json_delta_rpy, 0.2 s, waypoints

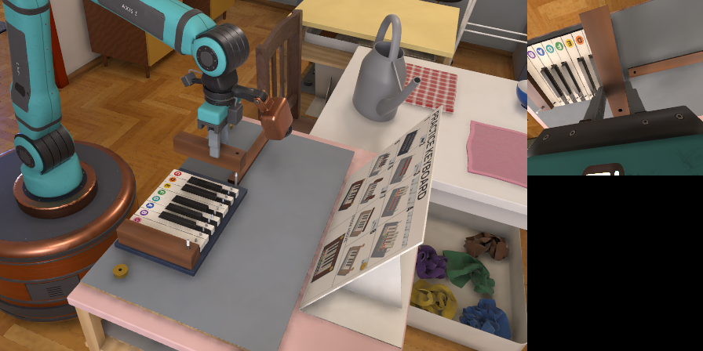R 731 -38 140, 0 0 -100, -11 99 0, 33. Camera 1153 -714 731, -32 70 -64, 88 47 8

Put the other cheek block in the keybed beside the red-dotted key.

{"arm": {"position": {"x": 0.2, "y": -1.5, "z": -7.2}, "rotation": {"roll": 0.0, "pitch": -0.1, "yaw": 0.6}, "grip": 0.21}}
